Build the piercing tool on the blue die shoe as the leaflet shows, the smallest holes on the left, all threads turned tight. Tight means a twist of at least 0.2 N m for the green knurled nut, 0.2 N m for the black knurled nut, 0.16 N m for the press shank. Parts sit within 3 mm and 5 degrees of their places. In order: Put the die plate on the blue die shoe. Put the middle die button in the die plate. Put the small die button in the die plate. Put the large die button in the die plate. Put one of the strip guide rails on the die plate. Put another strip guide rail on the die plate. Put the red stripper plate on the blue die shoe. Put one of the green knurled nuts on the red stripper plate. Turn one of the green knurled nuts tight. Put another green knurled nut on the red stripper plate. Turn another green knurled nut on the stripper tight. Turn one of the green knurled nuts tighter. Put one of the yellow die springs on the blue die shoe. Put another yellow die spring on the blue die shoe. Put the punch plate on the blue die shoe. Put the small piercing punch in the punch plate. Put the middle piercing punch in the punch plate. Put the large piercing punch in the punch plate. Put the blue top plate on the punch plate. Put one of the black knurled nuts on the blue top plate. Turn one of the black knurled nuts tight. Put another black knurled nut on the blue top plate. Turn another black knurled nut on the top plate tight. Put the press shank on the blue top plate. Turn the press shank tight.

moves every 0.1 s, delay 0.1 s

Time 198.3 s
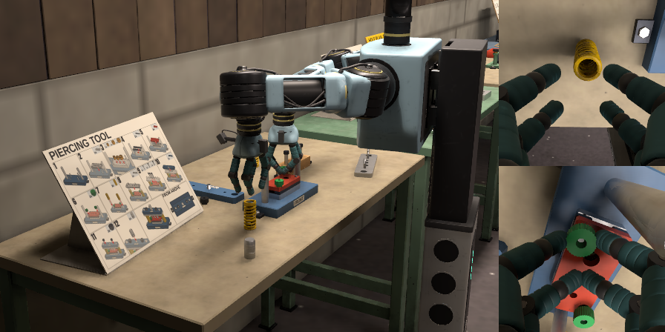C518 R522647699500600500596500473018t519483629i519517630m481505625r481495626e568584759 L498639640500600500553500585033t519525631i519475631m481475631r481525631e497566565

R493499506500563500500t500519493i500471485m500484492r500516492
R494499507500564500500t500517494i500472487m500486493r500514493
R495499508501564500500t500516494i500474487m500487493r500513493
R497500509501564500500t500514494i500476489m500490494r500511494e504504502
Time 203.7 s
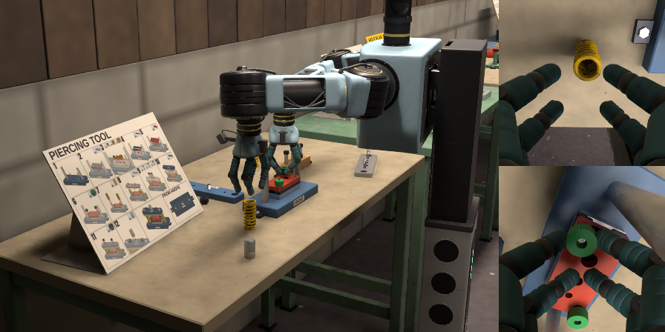C518 R522647699500600500598500480019t518483630i519518630m481506626r481493626e568584759 L498639640500600500553500585033t519525631i519475631m481475631r481525631e497566565

R493499505500563500500t500514495i500479491m500492496r500508496e499502499
R494499506500564500500t500513496i500480492m500493497r500507497e500503499
R495499507501564500500t500512496i500482493m500494498r500505498
R496499508501564500500t500511496i500483493m500495498
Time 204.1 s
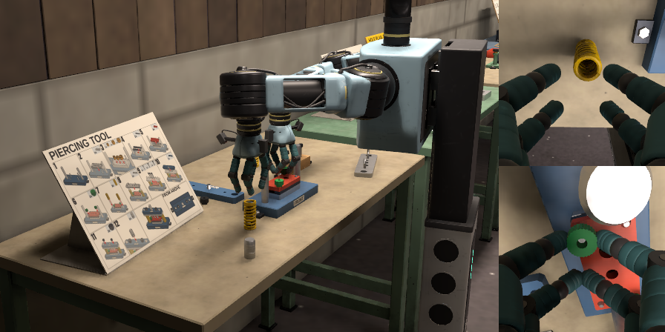C518 R520647700500600500563499422018t518483630i519518630m481506626r481494626e568586759 L498639640500600500553500585033t519525631i519475631m481475631r481525631e497566565

R498499509500563500500t500510497i500484495m500497499r500503499
R499499509500560501500t500507498i500489496m500498499r500502499
R500500507500544500500t500503499i500496499m500499500r500501500
R501499503500522500500t500499500i500501500m500501500r500499500
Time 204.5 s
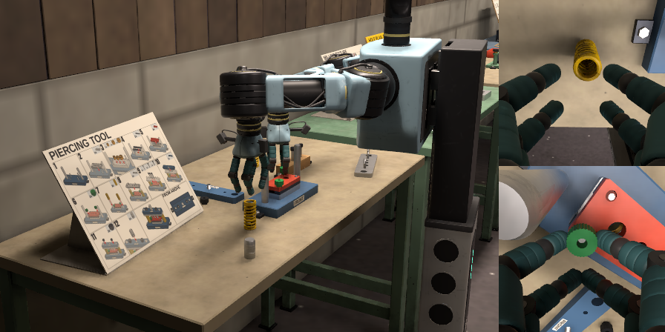C518 R519647703500600500499500400019t518483631i519518631m481506627r481493627e570588759 L499639640500600500553500585033t519525631i519475631m481475631r481525631e497566565

R501500498500490500500t500497500i500503500m500503500r500497500
R501500494500465500500t500497500
R502500491500447500500e492493497
R504499491500440500500t501500500i500500499m500506501r500495501
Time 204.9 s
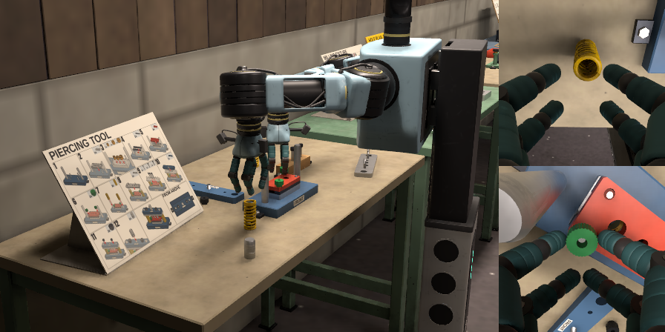C518 R519648703500600500509500400025t518479631i519521631m481509627r481491627e570588759 L498639640500600500553500585033t519525631i519475631m481475631r481525631e497566565

R505499491500437501500t501500500i500499500m500509503r500492503
R507499492500437500500i500500501m500509503r500491503
R508499493500437500500m500507503r500493503
R509500494500437500500t500499500i500501500m500505501r500495501
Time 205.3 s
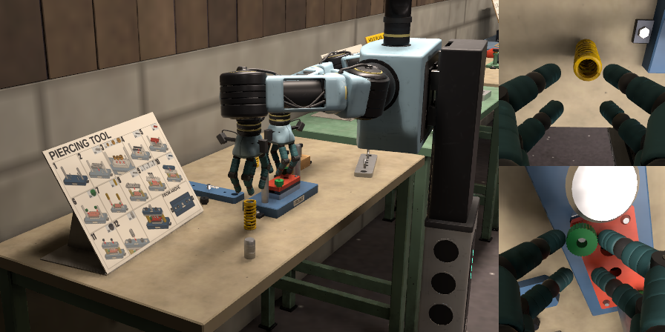C518 R520647700500600500571500429025t519479631i519521631m481517630r481483630e568586759 L499639640500600500553500585033t519525631i519475631m481475631r481525631e497566565

R510500496500436500500m500503501r500497501
R510500497500440500500t500504501i500495500m500497501r500503501
R508499499500456500500t500506498i500490497m500491497r500509497
R504499500500479500500t500504500i500496500m500497500r500503500
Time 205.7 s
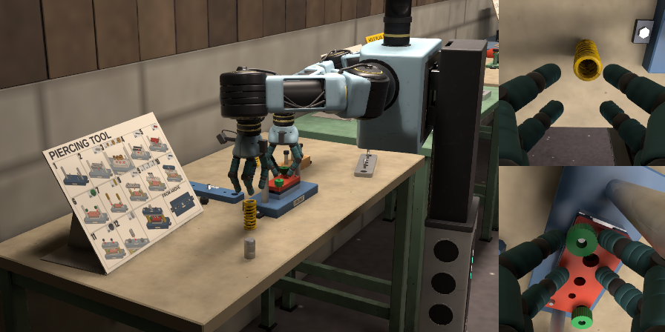C518 R523648698500600500599500490022t519481631i519519631m481519631r481481631e568585759 L498639640500600500553500585033t519525631i519475631m481475631r481525631e497566565

R500499500500509500500t500505498i500492497m500493497r500507497e499498500
R496499501500535500500t500510496i500485494m500488495r500512495
R493500502500552500500t500514495i500480492m500483493r500517493
R492499503500560500500t500512495i500481492m500488495r500511495
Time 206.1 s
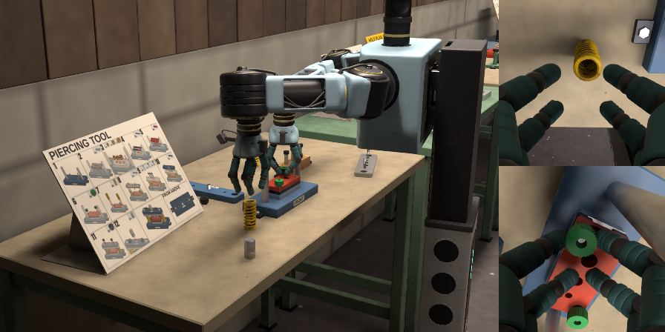C518 R522648699500600500598500480019t519482630i519518630m481508627r481492627e568584759 L498639640500600500553500585033t519525631i519475631m481475631r481525631e497566565

R493499505500563501500t500512496i500481493r500507498
R494499506501564501500t500511496i500483493m500495498r500505498
R495499507500564500500t500510497i500484494m500496499r500504499
R496499508500564500500t500509497i500486495m500497499r500502499e503503501
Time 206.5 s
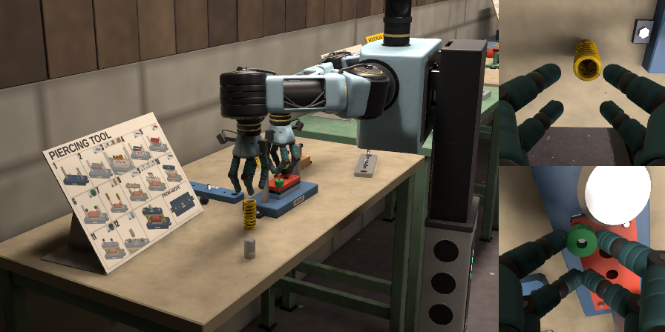C518 R520648700500600500563500422019t519483630i519518631m481506627r481494627e568586759 L498639640500600500553500585033t519525631i519475631m481475631r481525631e497566565

R498499509500563500500t500508498i500487496m500498500e504502502
R499499509500560500500t500507498i500488496m500499500r500501500
R500499507500544500500i500489496m500501500r500499500
Rt500506498i500491497m500501500r500498501
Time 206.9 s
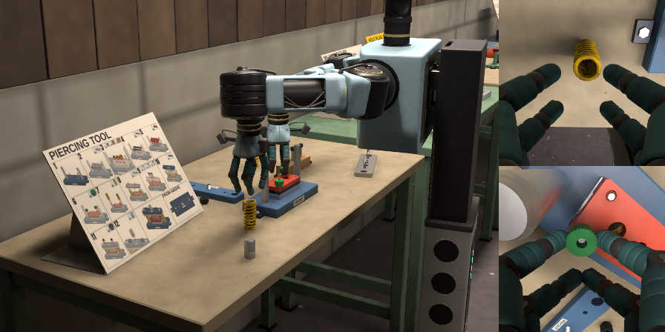C518 R519648703500600500507500400019t519482631i519518631m481507628r481493627e570587760 L499639640500600500553500585033t519525631i519475631m481475631r481525631e497567565

Rt500505499i500492498m500502501r500498501
Rm500502501r500498501
hold
Rt500504499i500493498m500502501r500498501
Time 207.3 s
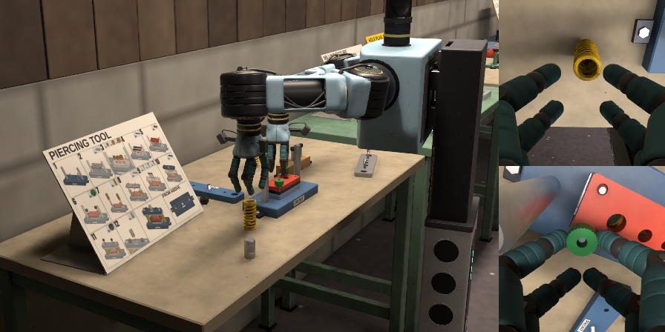C518 R519647704500600500485500401020t519482631i519518631m481509629r481491629e570588760 L499639640500600500553500585033t519525631i519475631m481475631r481525631e497567565

R501500500t500502499i500496499m500501500r500499500
Rt500500499i500500499m500499500r500501500
R501500498500490500500t500498500i500502500m500501500r500499500
R501500495500471500500t500496500i500504500m500504500r500496500
R502499492500454500500m500504500r500496500
R503499491500443500500t500499500i500502500m500506500r500494500
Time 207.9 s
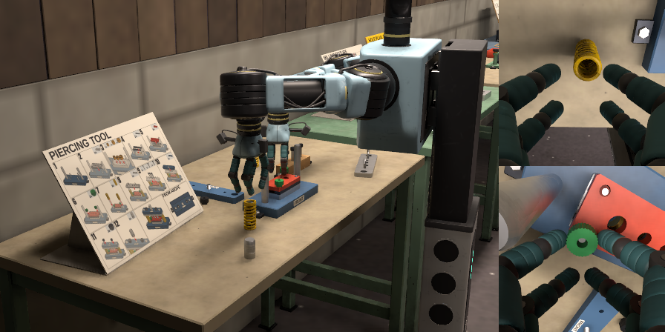C518 R519648704500600500491500400023t519481631i519520631m481510629r481490629e570588760 L498639640500600500553500585033t519525631i519475631m481475631r481525631e497567565

R505499491500438500500i500499500m500506501r500494501
R506500491500437500500i500499500m500507502r500494502
R508500492500436500500r500495502e496493499
R508499493500437500500m500504501r500496501e497492500
